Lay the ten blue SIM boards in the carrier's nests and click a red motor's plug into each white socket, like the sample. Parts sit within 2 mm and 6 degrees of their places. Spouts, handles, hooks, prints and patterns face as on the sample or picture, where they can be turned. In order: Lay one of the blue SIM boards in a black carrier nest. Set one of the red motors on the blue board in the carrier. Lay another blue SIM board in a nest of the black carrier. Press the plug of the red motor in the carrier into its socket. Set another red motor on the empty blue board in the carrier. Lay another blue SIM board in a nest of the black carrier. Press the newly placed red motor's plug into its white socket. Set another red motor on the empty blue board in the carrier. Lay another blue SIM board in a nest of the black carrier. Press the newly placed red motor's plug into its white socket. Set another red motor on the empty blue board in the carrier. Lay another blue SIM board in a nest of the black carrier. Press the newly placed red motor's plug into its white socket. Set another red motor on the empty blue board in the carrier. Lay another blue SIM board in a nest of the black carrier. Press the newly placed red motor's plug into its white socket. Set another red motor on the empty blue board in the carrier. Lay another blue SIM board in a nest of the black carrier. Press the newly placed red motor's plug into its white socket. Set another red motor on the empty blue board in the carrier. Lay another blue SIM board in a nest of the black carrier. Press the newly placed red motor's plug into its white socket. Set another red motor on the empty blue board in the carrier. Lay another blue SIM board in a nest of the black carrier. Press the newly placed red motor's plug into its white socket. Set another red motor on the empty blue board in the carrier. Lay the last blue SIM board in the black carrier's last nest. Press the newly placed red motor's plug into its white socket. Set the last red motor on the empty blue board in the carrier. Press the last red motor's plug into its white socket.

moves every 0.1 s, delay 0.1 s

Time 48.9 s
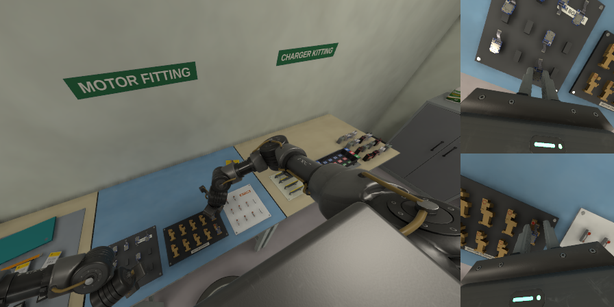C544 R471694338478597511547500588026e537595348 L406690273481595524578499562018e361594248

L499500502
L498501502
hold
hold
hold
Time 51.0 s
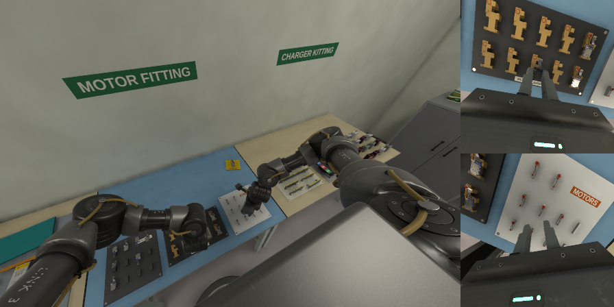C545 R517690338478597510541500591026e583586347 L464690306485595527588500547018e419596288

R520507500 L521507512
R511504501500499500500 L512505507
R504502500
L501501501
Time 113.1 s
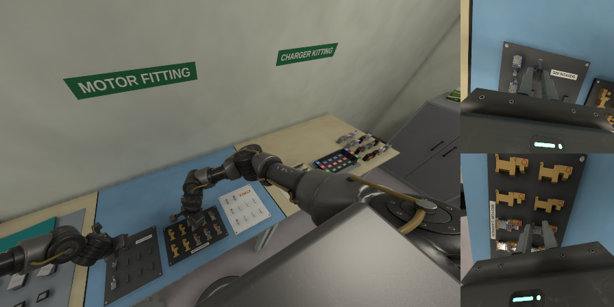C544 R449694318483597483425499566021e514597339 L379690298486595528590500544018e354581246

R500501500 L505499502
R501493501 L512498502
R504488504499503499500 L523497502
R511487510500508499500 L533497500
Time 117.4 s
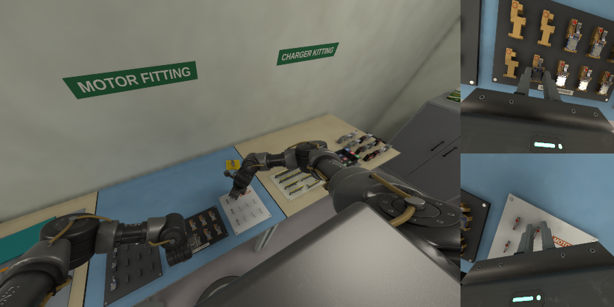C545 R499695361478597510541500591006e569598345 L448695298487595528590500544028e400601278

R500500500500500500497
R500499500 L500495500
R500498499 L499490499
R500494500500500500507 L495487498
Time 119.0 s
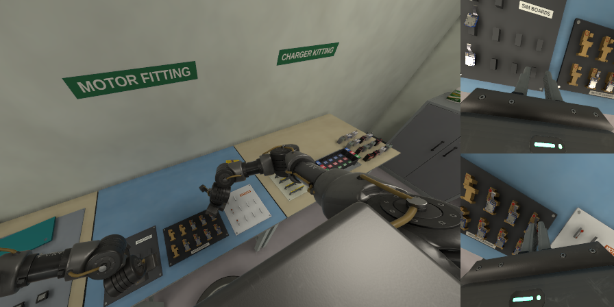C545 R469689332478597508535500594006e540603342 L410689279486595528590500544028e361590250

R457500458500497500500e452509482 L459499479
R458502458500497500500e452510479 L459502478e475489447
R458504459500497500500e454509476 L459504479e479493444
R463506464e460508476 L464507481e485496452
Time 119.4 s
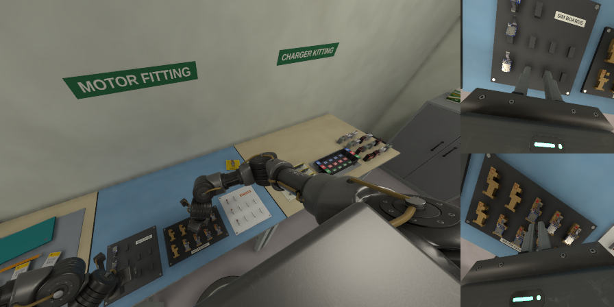C545 R452690315477597507531500595006e520607334 L394689270487595527590500545028e350585229

R470507472500498500500 L471507485
R481506482 L481506491
R489505490 L490504495
R496502496 L497502499
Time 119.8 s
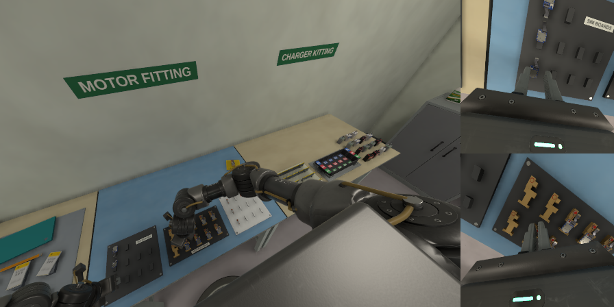C544 R442692305477597507529500596006e511609328 L383692265487595528590499544028e348583220

hold
hold
hold
hold
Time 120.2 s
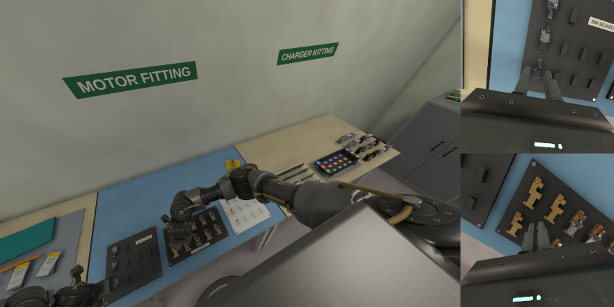C545 R441692304477597507529500596006e510609327 L382692265487595528590500544028e347584219

hold
hold
hold
hold
R499501500 L501503500
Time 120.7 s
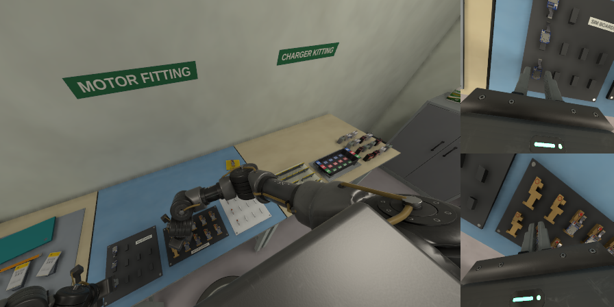C545 R441692304477597507529500596006e511609327 L383692265487595528590500544028e347584219

R499502500 L501506500500500501500
R499502500 L501508500
R500502500 L501507500
R500502500 L501505499
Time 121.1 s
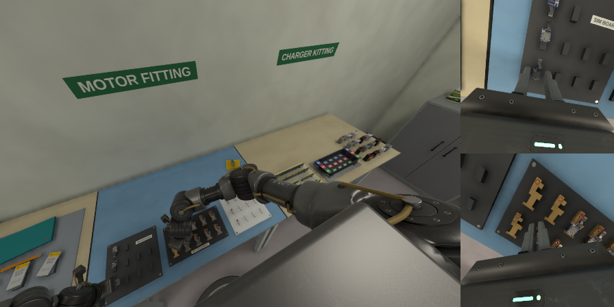C545 R440693304477597507529500596006e510609326 L383695265486595528590500544028e348586220

R500502500 L500503499
R500501500
hold
hold
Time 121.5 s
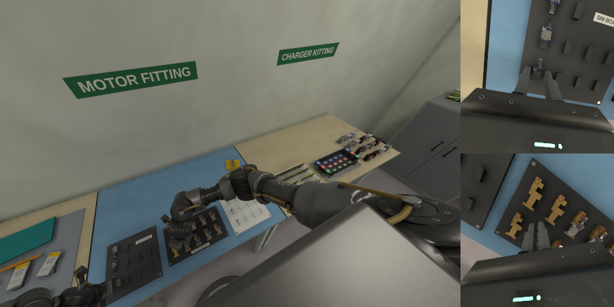C545 R440694304477597507529500596006e510610326 L383695265486595528590500544028e349586220

hold
R500500500500500500520 L500500500500500500488
hold
hold
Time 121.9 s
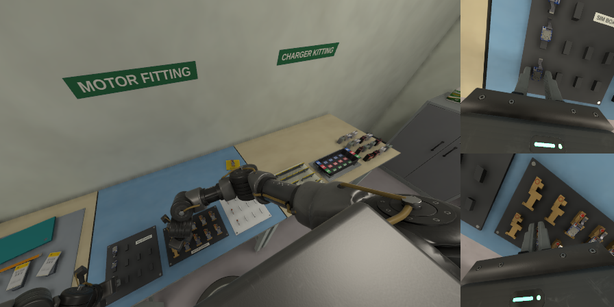C545 R440694304477597507529500596019e510610326 L383696265486595528590500544024e348586220

hold
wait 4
R503499499 L500499500
R506498499 L500497500
R510498499 L501493501
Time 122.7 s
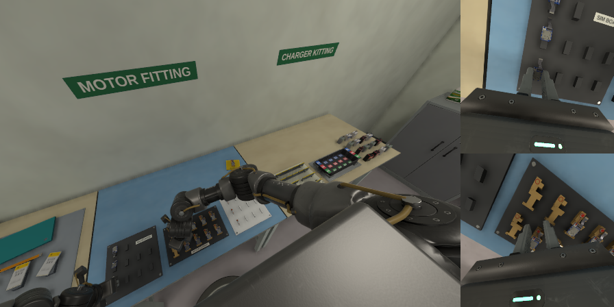C545 R441693304477597507529500596026e511610327 L383695264486595528590500544018e348586219

R511499499 L501489501
R508501499 L501488500
R504503500 L500490499
R501508500 L500493500
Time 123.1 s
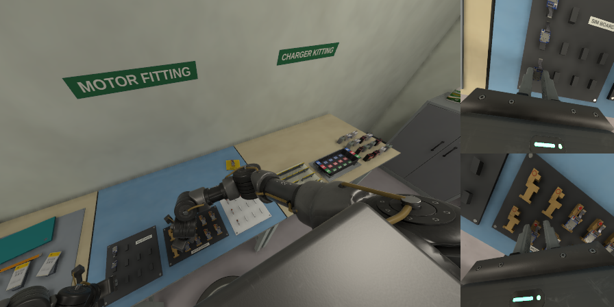C545 R444693304477597507529500596026e513610328 L383691265486595528590500544018e347583218

R500511500 L500496500
R500511500
R501511500501500500500
hold
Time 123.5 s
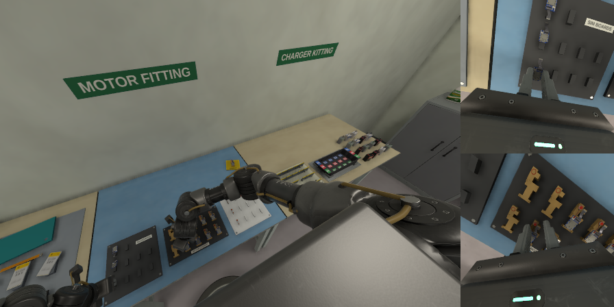C544 R443694304476597506529501596026e513611328 L382690265486595528590500544018e346583219

hold
hold
hold
hold
L498500502
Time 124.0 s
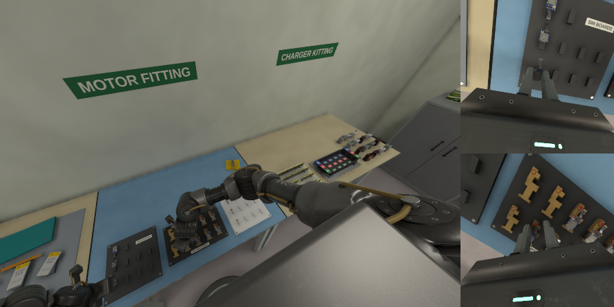C544 R443694304476597507529501596026e514611328 L383690265486595528590500544018e347583219

hold
hold
hold
R500502500 L504499505
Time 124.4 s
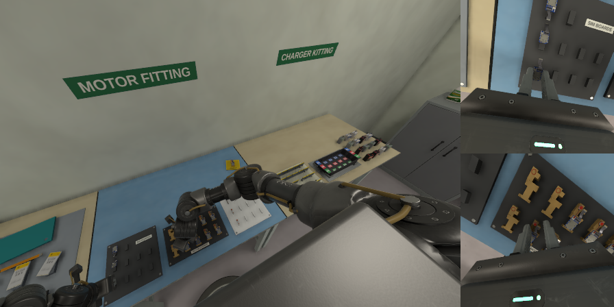C544 R444694304476597507529501596026e514611328 L382690265486595528590500544018e347583219

R501493500 L510498510
R506488502 L520497519
R513486506500501500500e509492511 L528497525e512507539
R525491510500502500500e519494514 L536497530e519510550
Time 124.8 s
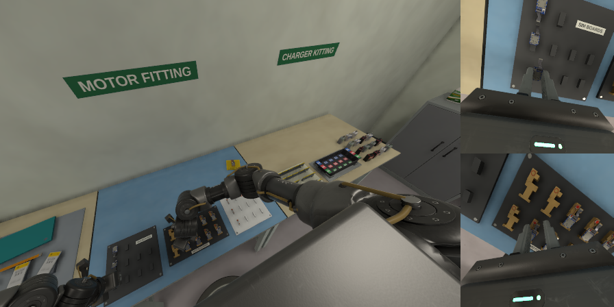C545 R447690305477597507529500596026e516610330 L390689271486595528590500544018e350585228

R534493514500502500500e529496517 L541498535e525512556
R543496518500502500500e540498518 L543499537e530513557
R548498520500503500500e547497518 L543500538e534512555
R551500521500503500500e551497517 L542500536e537511551
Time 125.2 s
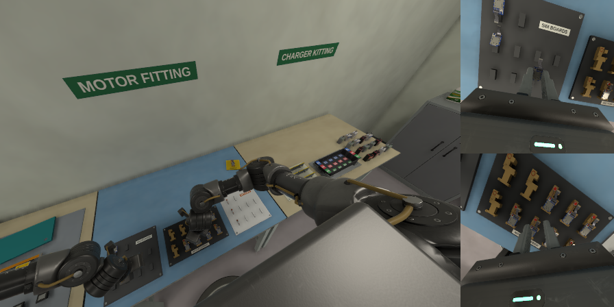C545 R462689311477597508533500595026e530608337 L406689285486595528590500544018e361590249

R551500520500503500500 L542500536e539510547
R550500520500503500500 L542500535e541509543
R551501520500503500500 L542500536e543508540
R550503520500504500500 L542502536e543508535
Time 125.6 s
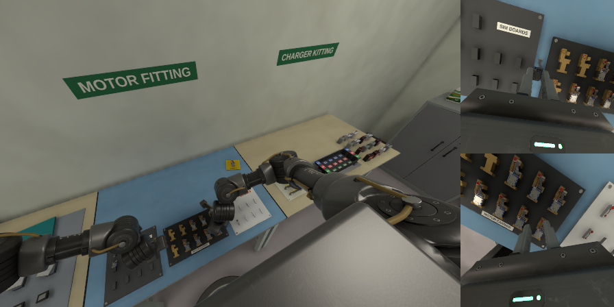C545 R482689319477597509536500593026e552606342 L422689299486595528590500544018e377594267

R550504520 L541504536e543507531
R543506518499503500500 L535506530
R535508514 L528508524
R522507509500502500500 L518507516
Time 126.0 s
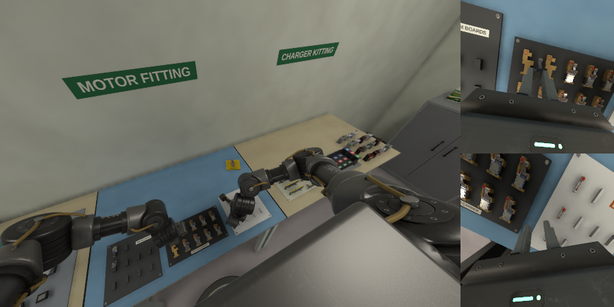C545 R499691326477597509540501592026e571603341 L436691312486595527590501545018e392596277

R513505505 L511505509
L504502504
hold
R500500500
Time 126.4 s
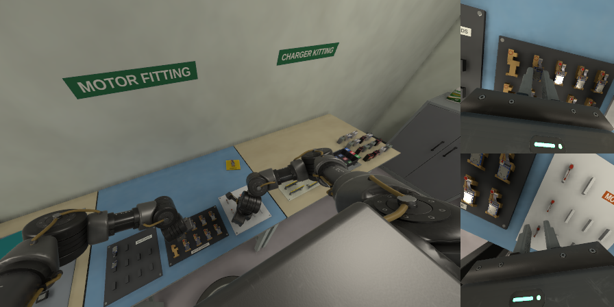C545 R503692328478597510541500591026e575603340 L439692315486595528590500545018e396597279

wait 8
L500500499
hold
L501500499
hold
